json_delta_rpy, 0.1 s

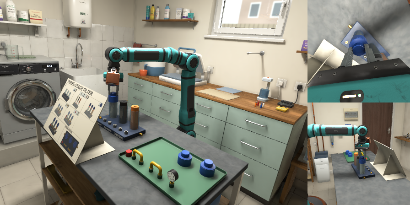R 619 250 1043, 0 0 -100, -100 -8 0, 35. Base. Camera 528 1410 1378, -13 -94 -31, -99 11 7

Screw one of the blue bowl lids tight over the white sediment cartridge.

{"arm": {"rotation": {"roll": 0.0, "pitch": 0.0, "yaw": -12.4}, "grip": 0.00}}
